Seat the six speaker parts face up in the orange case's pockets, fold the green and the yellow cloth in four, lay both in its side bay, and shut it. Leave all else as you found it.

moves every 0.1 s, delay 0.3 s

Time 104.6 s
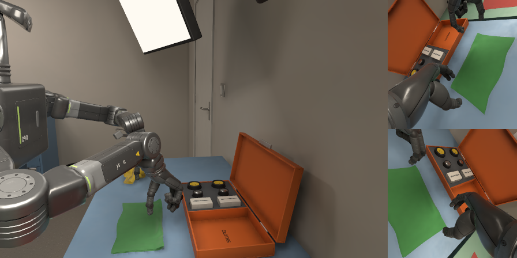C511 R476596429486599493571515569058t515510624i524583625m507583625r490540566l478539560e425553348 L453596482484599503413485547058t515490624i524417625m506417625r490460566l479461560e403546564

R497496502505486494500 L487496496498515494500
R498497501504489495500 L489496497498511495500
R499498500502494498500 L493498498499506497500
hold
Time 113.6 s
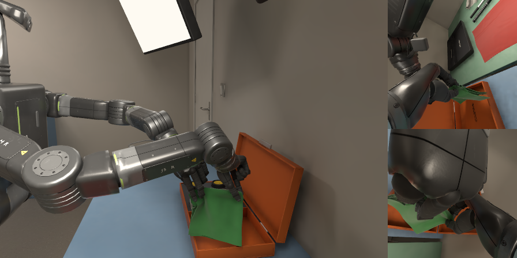C511 R533579415542590507514486598003t516530625i524549625m507549626r490541561l479540555e439545368 L505579412542591507459512590002t514466625i524450626m506447627r490459561l479460555e430534494

hold
hold
hold
hold
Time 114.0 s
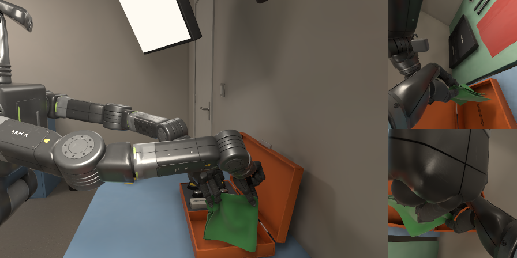C511 R540582417543590507514486598003t516530625i524549625m507549626r490541561l479540555e443542378 L512581413542590506459513590002t514466625i524450626m506447627r490459561l479460555e429536488

hold
R498499502 L498499503
R497499502500500499500
hold
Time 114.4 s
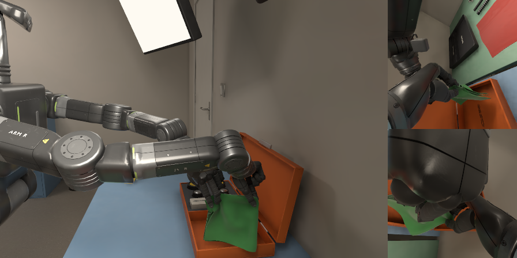C511 R540582416543590506514486598003t516530625i524549625m507549626r490541561l479540555e443542378 L512582413543590506459513590002t514466625i524450626m506447627r490459561l479460555e429536488

R497499500
hold
hold
hold
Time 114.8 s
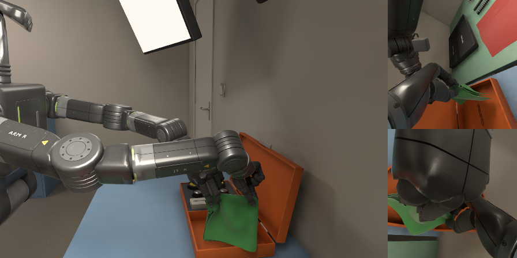C511 R540582416544590506514486598003t516530625i524549625m507549626r490541561l479540555e442543377 L512582413543590506459513590002t514466625i524450626m506447627r490459561l479460555e429536489

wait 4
R500490493494500499500 L500491494494500498500
R502483485488500498500 L501484485488499497500
R503485476484500497500 L503486476484499497500
R503495472483500497500 L503494471484500497500
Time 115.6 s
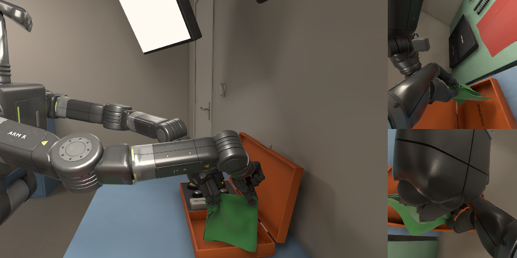C511 R539582416544590506514487598003t516530625i524549625m507549626r490541561l479540555e442543377 L512581413543590506459514590002t514466625i524450626m506447627r490459561l479460555e429536489

R503507476487500498500 L502508476487500497500
R501518488493500499500 L501518487492500497500
R497523507 L498523505498500499500
R494523521501500500500 L495523520501500500500
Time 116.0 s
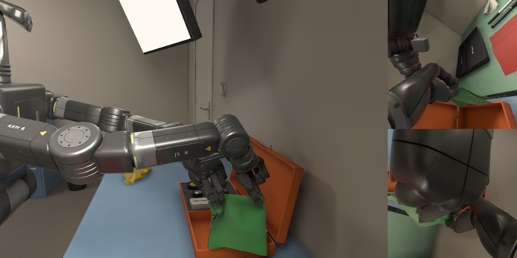C511 R541579404546587484514510599003t516530625i524549625m507549626r490541561l479540555e443537376 L514578400546587485459536584002t514466625i524450626m506447627r490459561l479460555e427540483

R493519531504500500500e499511508 L493520531503500500500e504510532
R492517533505500501500e500510510 L491517534504500501500e504506534
R492516533505500501500e499511513 L491517534505500501500
R491518532506500501500e500513513 L491519532506500501500
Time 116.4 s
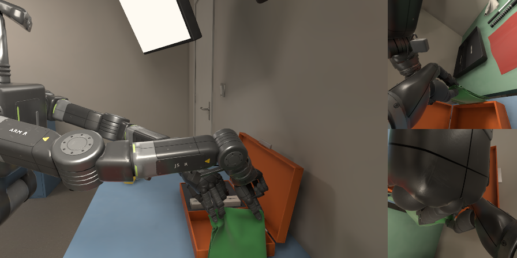C511 R541589410546587485514510599003t516530625i524549625m507549626r490541561l479540555e443542378 L513588406547587485460537584002t514466625i524450626m506447627r490459561l479460555e427546489

R492518532507500501500 L492519532507500501500
R492519531507500501500 L492518532507500502500
R493519530506500501500 L492519530506500502500
R493519528506500501500 L493519528506500501500
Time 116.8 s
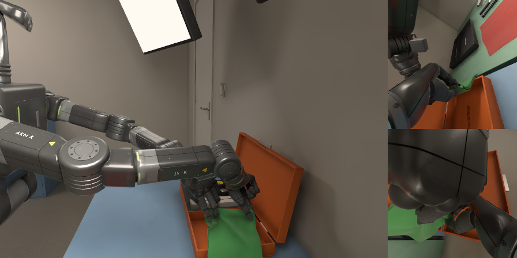C511 R539595423545589491514503599003t516530625i524549625m507548626r490541561l479540555e442546381 L511596418546588491459530586002t514466625i524450626m506447627r490459561l479460555e428549500

R494518524505500500500 L494518525505500501500
R494516521504500500500 L494516521504500501500
R494516520504500500500 L495516520504500501500
R495515519504500500500 L495516519504500501500
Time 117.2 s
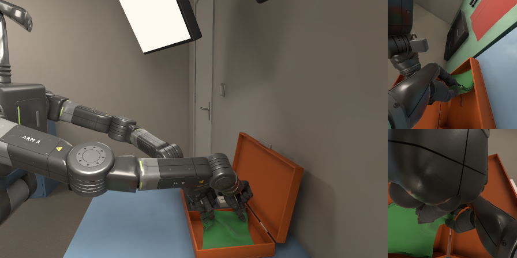C511 R537604435544590499514494599003t516530625i524549625m507549626r490541561l479540555e442551389 L509604431545589499459521589002t514466625i524450626m506447627r490459561l479460555e427551509

R495515518503500500500 L495516519503500501500
R493513516502500500500 L495513515503500501500
R493508511 L497507510
R496502503 L498501503
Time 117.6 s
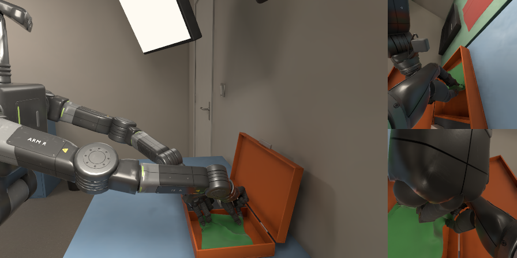C511 R536612443543590505514488598003t516530625i524549625m507549626r490541561l479540555e441553397 L508612440544590504459516590002t514466625i524450626m506447627r490459561l479460555e426554514

hold
L499499500
hold
hold
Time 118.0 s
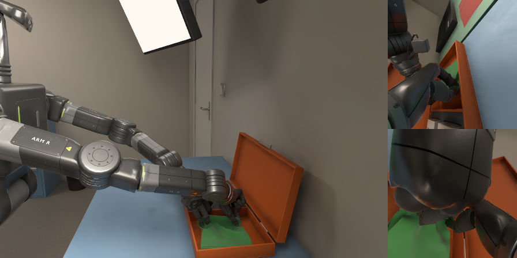C511 R535615447544590506514487598003t516530625i524549625m507549626r490541561l479540555e441553403 L507615443543590506459514590002t514466625i524450626m506448627r490459561l479460555e425555517

L499499499500500499500
hold
L499498499
hold
hold
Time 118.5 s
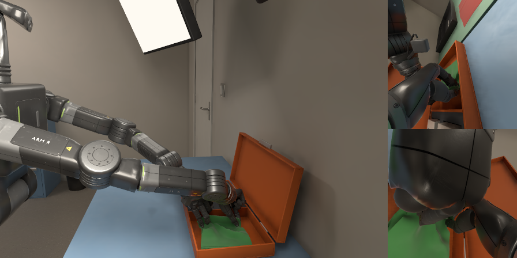C511 R535615447543590506514487598003t516530625i524549625m507549626r490541561l479540555e441553403 L508615443544590506459514590002t514466625i524450626m506448627r490459561l479460555e425555516

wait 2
R498498500501500501500i499499500m499497498 Lt501491498i499503499m500504498
Rt499504499i500504501m499503499r500500502l500499501 Lt501496498i500497500m500499498r500500502l500500502
R497498501500499500500t499501499i501511501m500512500r500499504l501499503 Lt501502499i500489501m500491499r500500503l500501504
Rt499499499i501514500m500514499r500499505l500499504 Lt501505499i500486501m500489499r500499503l500501504
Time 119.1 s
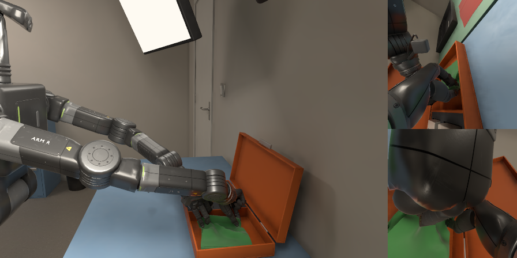C511 R535615447543590506514487598003t516530625i524549625m507549626r490541561l479540555e441553403 L508615443544590506459514590002t514466625i524450626m506448627r490459561l479460555e425555516

Ri500515501m500513500r500499503 Lt501506500i500487500m500489500r500500502
Rt500498500i499507500m500506500r500500502 L498499500t500504500i500494499m500495500r500500502
Lt500501500i500499499l500500501e502497499
Lr500501501
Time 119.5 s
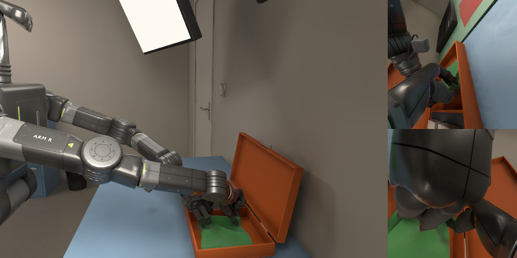C511 R535615447543590506513487598012t515531624i525558626m507559625r490540564l479539558e441551406 L508615443544590506459514590011t515467624i524441626m506440625r490459563l479461558e425555516

R498495500e499506490 L498495502r500501501
R496487500e499515471 L494489505
R492481500500501500500e498515462 L491483508
R487474498e498509458 L488476510
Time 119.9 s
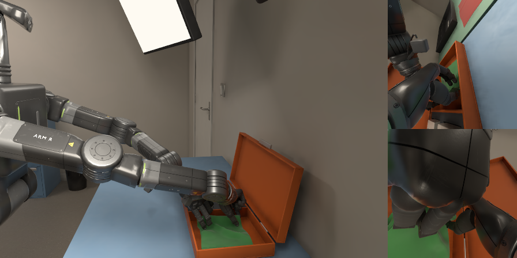C511 R535615447543590507513487598021t515529624i524565626m507565625r490540566l478539559e442551407 L508615443544590506459514590020t515471624i524436625m506435625r490459565l479461560e425555516

R483468494t500498500i500501500m500501500 L485470511t500501500i500498500m500499500
R481470492503502503500t500493500i500507500m500507500 L482470521499497501500t500507500i500493500m500493500
R480476494506505506500 L480476532498493503500
R479482495508508510500 L479484544497490504500
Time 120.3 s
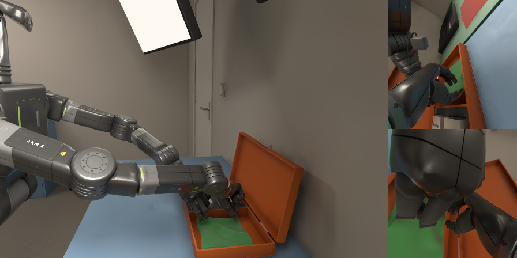C511 R533608447543590506514487598021t515529624i524565626m507565625r490540566l478539559e440556392 L505609446544590506459514590020t515471624i524436625m506435625r490460566l479461560e425552523

R479486495509509512500 L479491550496489504500
R478487494510510513500 L479495554496488504500e475497543
R476488495510511513500 L479495553497489505500
R475489494510511513500 L479494553497489505500
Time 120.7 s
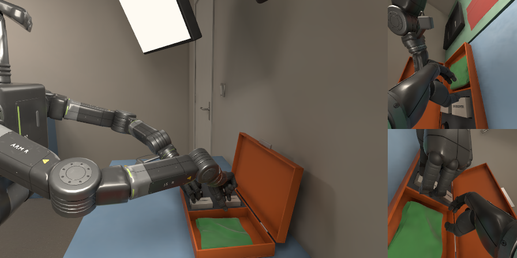C511 R524598444537593510522481596033t515523624i524571626m507571625r490540566l478539559e438557376 L497599458541591508451515586033t515477624i524429625m506429625r490460566l479461560e421549539

R475489494510511513500 L479494553497488504500
R476489494510510513500 L479495552497488504500
R475490494510510513500 L479494553497489504500
R475490493510511513500e488500477 L479495553497489505500
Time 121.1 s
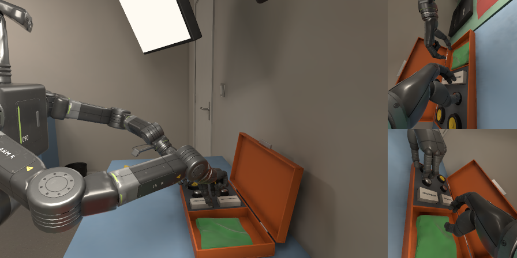C511 R513593442520596521543472586034t515522624i524572626m507572625r490540566l478539559e432559363 L488596484533594509434515574034t515478624i524429625m506428625r490460566l479461560e406547561

R475490493510511513500e487499477 L480495552496489505500
R475490494510510513500e486500479 L480494552496489504500
R475490494510510512500 L479494552497489504500
R475490493510511512500 L479494553497488504500
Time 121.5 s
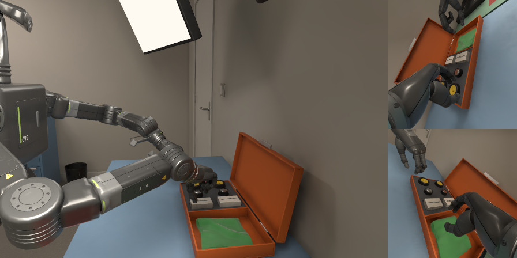C511 R502589440507594533561469573034t515522624i524572626m507572625r490540566l478539559e426559353 L480594507525596510422514561034t515478624i524429625m506428625r490460566l479461560e392544574

R475490493511511513500 L479495552497488504500
R476490493511510513500 L479495552497489504500
R475491493510510513500 L480494552497489504500
R475491493510510513500 L480494552497489504500
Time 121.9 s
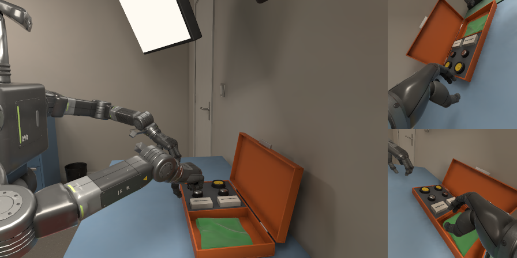C511 R491585439498588547577471557034t515522624i524572626m507572625r490540566l478539559e419560345 L472592530518598508412512546034t515478624i524429625m506428625r490460566l479461560e376539582

R474491493510510513500 L479494553497488504500
R474491493510511513500 L479494553497488504500
R474491493510511513500 L479494552497489504500
R475491493510510513500 L479494551497489505500
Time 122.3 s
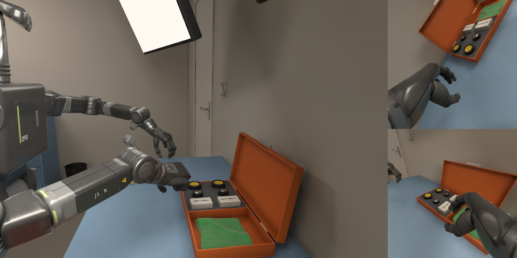C511 R480581437491578562589479540034t515522624i524572626m507572625r490540566l478539559e411560337 L465591553511599506405509531034t515478624i524429625m506428625r490460566l479461560e363534586

R475491493510510513500 L480494552497489504500
R477492494509509511500 L482495547497490504500
R481493495508508510500 L485496539498491503500
R489496497505505506500 L491496523499495502500
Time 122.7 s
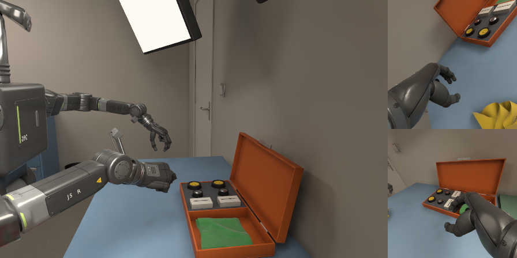C511 R469577435489566574597490523034t515522624i524572626m507572625r490540566l478539559e402558331 L457588575504600503401504514034t515478624i524429625m506428625r490460566l479461560e353530588

L496498509500498501500
hold
hold
hold
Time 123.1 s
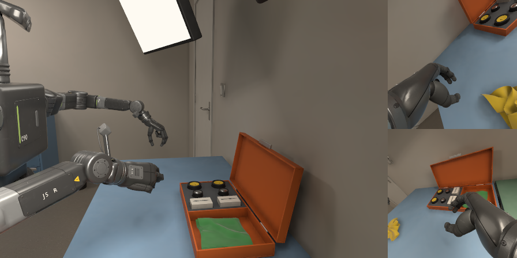C511 R462574434490557581599499513034t515522624i524572626m507572625r490540566l478539559e398558328 L452587589500600500400500504034t515478624i524429625m506428625r490460566l479461560e351529588

R499499499
L501499498
L502499498
hold
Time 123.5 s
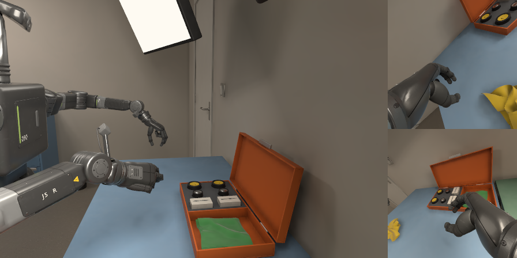C511 R462575434490557581599499513034t515522624i524572626m507572625r490540566l478539559e398558328 L452587590500600500400500504034t515478624i524429625m506428625r490460566l479461560e351529588

hold
hold
L498502497500506500500t500499500i500501500m500501500
L496506494500512500500t500495499i500502499m500502499r500500499l500500499
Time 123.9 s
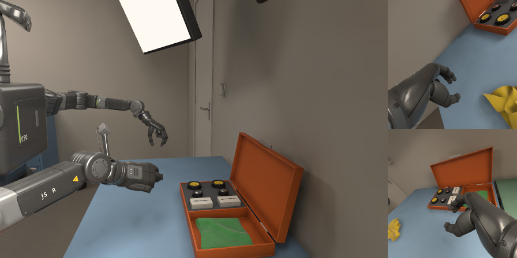C511 R462574434490557581599499513034t515522624i524572626m507572625r490540566l478539559e398557328 L452587589500600500400500504034t515478624i524429625m506428625r490460566l479461560e351529588

L495510492500516500500t500497500i500503500m500502500r499500500l501500500
L494511491500518500500t500497500i500501500m500501500
L494511491500519500500t500498500i500501500m500501500r500500498l500500498
L494511492500518500500t500499500r500500501l500501500
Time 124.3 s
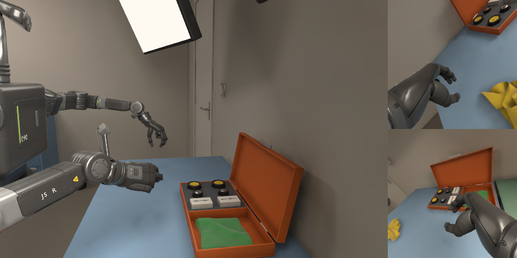C511 R462574434490557581599499513034t515522624i524572626m507572625r490540566l478539559e398557328 L451589588500600500401500515030t515475624i524430625m506430625r490460566l478461559e351530588

L494511492499519500500t500498500i500502500m500502500r500500499l500500499
L495511491499519500500t500501500i500501500r500500501l500500501e507502500
Re502497499 L495511491500519500500
L495510492500518500500
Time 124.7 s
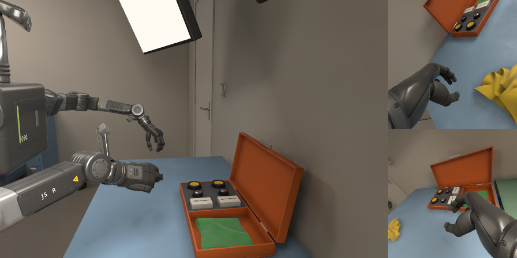C511 R462574434490557581599499513034t515522624i524572626m507572625r490540566l478539559e398557328 L448594585500600500409500541027t515473624i524432625m506431625r490460565l479461559e352531588

L494511492500518500500
L494512492500519500500
L494512492500519500500
L496512493500518500500
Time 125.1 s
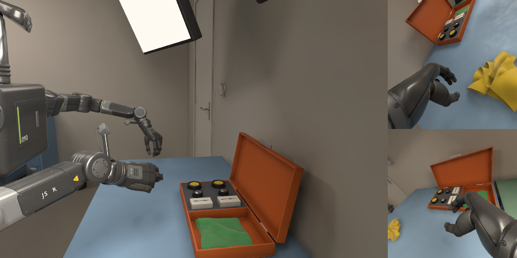C511 R462574434490557581599499513034t515522624i524572626m507572625r490540566l478539559e398557327 L446599581500600499423500564026t515474624i524433625m506432625r490460566l478461559e355533587

L496512494500515500500
L497513495500512500500
L497517496
L498521496
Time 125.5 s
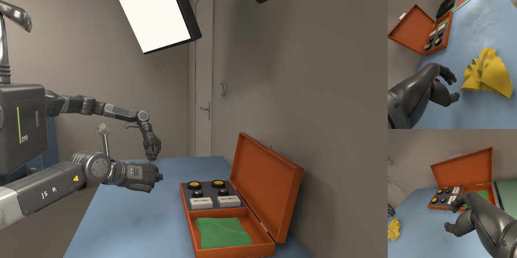C511 R462574434490557581599499513034t515522624i524572626m507572625r490540566l478539559e398557327 L444605579500600500443501582026t515474624i524433625m506432625r490460566l478461559e360536587

L498521498
L499519499
L500511499
hold
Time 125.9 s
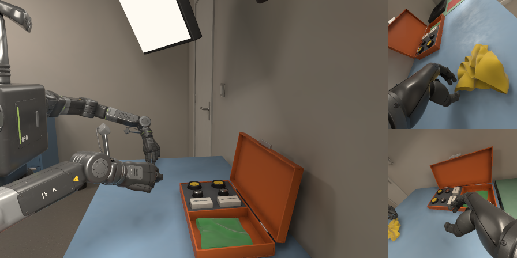C511 R462574434490557581599499513034t515522624i524572626m507572625r490540566l478539559e398557327 L442614577500600500450500586026t515474624i524433625m506432625r490460566l478461559e363540586

hold
Lt500498500i500502500m500502500
Lt500496500i500504500m500505500
Lt500496500
Lt500496500i500504500m500505500
Lt500496500i500504500m500505500
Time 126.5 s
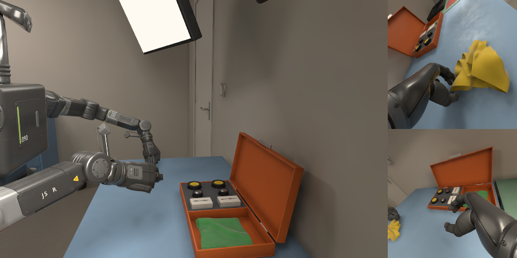C511 R462574434490557581599499513034t515522624i524572626m507572625r490540566l478539559e398557327 L442617577500600500450500586026t515474624i524433625m506433625r490460566l478461559e364541585

Li500504500m500505500
Lt500496500i500504500m500505500
Lt500496500i500504500m500505500
Lt500496500i500504500m500505500
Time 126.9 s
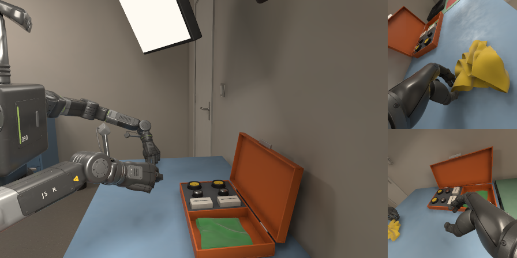C511 R462574434490557581599499513034t515522624i524572626m507572625r490540566l478539559e398557327 L442617577500600500450500586014t515468624i524439625m506440625r490460566l478461559e364541585

Lt500496500i500505500m500505500
Lt500496500i500505500m500505500
Lt500496500i500505500m500505500
Lt500496500i500505500m500505500
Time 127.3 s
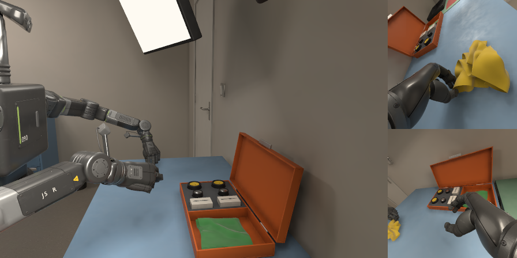C511 R462574434490557581599499513034t515522624i524572626m507572625r490540566l478539559e398557327 L442617577500600500450500586004t515464624i524444625m506446625r490460566l478461559e364541585

Lt500494500i499506499m500505499
Lt500493500
Lt500492498
Lt500491497i499505498m499506497r500499498l501500498
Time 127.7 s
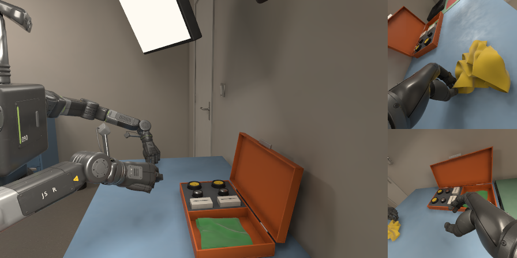C511 R462574434490557581599499513034t515522624i524572626m507572625r490540566l478539559e398557327 L442617577500600500450500586000t515463625i525447626m506450626r490460566l478461559e364541585

Lr500500497
Lr500500497l501500498
Lr500500498l500499498
hold
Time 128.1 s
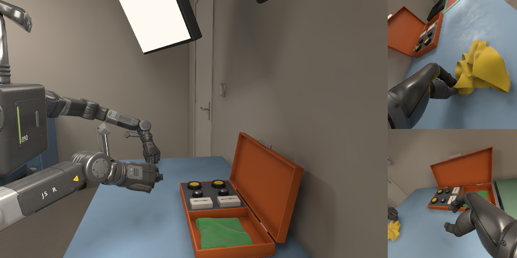C511 R462574434490557581599499513034t515522624i524572626m507572625r490540566l478539559e398557327 L442617577500600500450500586000t515463626i525450626m507450627r490460565l479461558e364541585

L500497499r500499499
R500500500500499501500 L501484495
R501501500 L502468491
L502457487e493482504
L502453486
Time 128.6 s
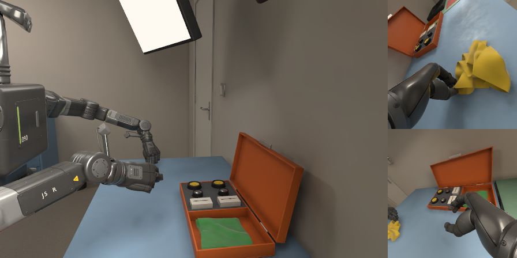C511 R462574434489557581599500513034t515522624i524572626m507572625r490540566l478539559e398557327 L442616577500600500450500586000t515463626i525450626m506451627r490459562l479460556e363540586

L502452486
R499500499 L502452486
L503452485
L503452486
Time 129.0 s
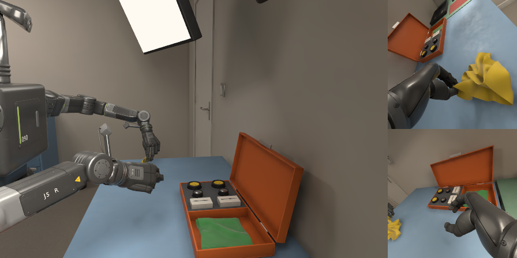C511 R463575434488557581599500514034t515522624i524572626m507572625r490540566l478539559e399557328 L443601573500600500450500586000t515463626i525450625m506451627r490459562l479460556e360534587

L503452485
L503452485
L503453483
L503454481
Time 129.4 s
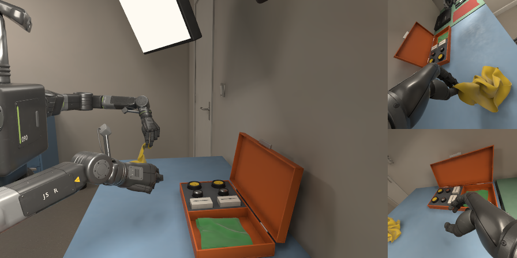C511 R462575434488557581599500514034t515522624i524572626m507572625r490540566l478539559e398557328 L444578566500600500450500586000t515463626i525450625m506451627r490459562l479460556e358530587

L504456478
L505457474e514490499
L505461471500496501500
L505463470500491501500
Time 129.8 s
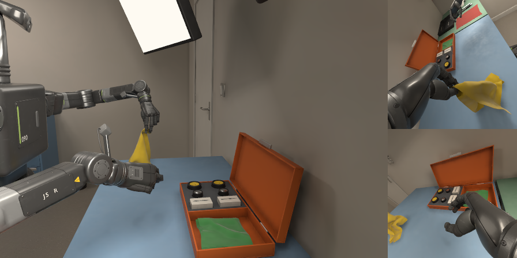C511 R462575434488557581599500514034t515522624i524572626m507572625r490540566l478539559e398557327 L445561560500600500450500586000t515463626i525450625m506451627r490459562l479460556e361528587

L506467468500487500500
L506470466500485500500
L506472464500485500500
L507475463500485500500
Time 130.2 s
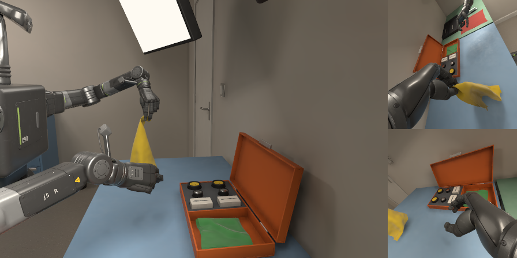C511 R462575434488557581599500514034t515522624i524572626m507572625r490540566l478539559e399557327 L447543547500600500442500582000t515463626i525450625m506451627r490459562l479460556e368523586

L507477461500484500500
L507479460500485500500
L507479459500485500500
L507479460500485500500
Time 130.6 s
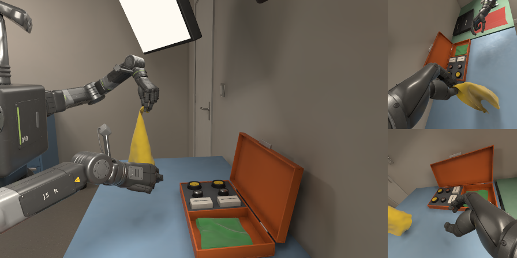C511 R462575434488557581599500514034t515522624i524572626m507572625r490540566l478539559e399557327 L449532531500600500426500567000t514463626i525450625m506451627r490459562l479460556e376519583

L507479460500484500500
L506480460500485500500e528475481
L506480459500485499500
L507480461500485499500
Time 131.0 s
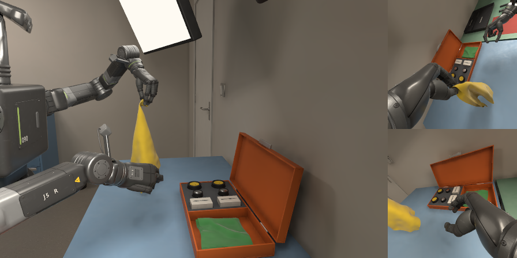C511 R462575434488557581599500514034t515522624i524572626m507572625r490540566l478539559e399557327 L451524516499600500414499551000t515463626i525450625m506451627r490459562l479460556e385514579

L506482466500487500500
L504485473499489500500
L502491484
L500496495500498500500
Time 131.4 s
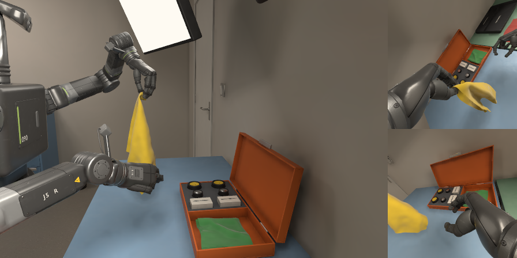C511 R462575434488557581599500514034t515522624i524572626m507572625r490540566l478539559e398557328 L454515497500600500404500529000t515463626i525450625m506451627r490459562l479460556e399501566

hold
hold
hold
hold
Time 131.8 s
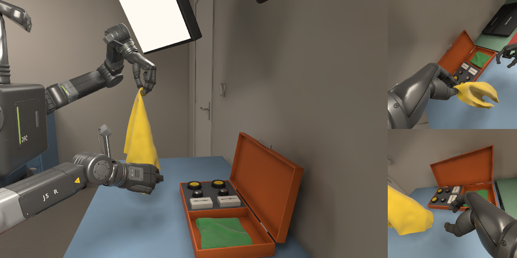C511 R463575434488557581599500514034t515522624i524572626m507572625r490540566l478539559e398557327 L455512491500600500402500521000t515463626i525450625m506451627r490459562l479460556e402498562

R500499499 L498500501
hold
R500499500
L499499501
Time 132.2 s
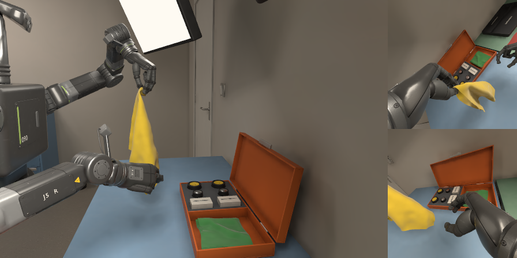C511 R462575434488557581599500514034t515522624i524572626m507572625r490540566l478539559e398557327 L455512492500600500402499521000t515463626i525450625m506451627r490459562l479460556e402498562

hold
L499499501
hold
hold
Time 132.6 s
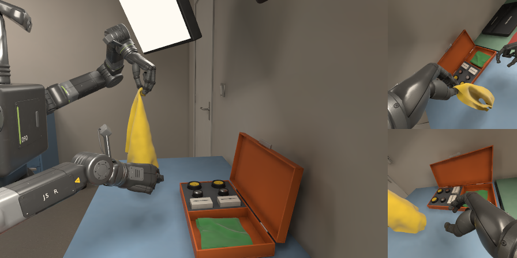C511 R463575434488557581599500514034t515522624i524572626m507572625r490540566l478539559e398557327 L454512492500600500402500522000t515463626i525450625m506451627r490459562l479460556e402498563

hold
hold
hold
hold
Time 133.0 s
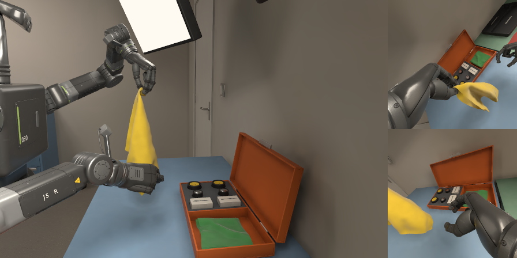C511 R463575434488557581599500514034t515522624i524572626m507572625r490540566l478539559e398557327 L454512492499600500402499521000t515463626i525450625m506451627r490459562l479460556e402498563

hold
hold
hold
hold
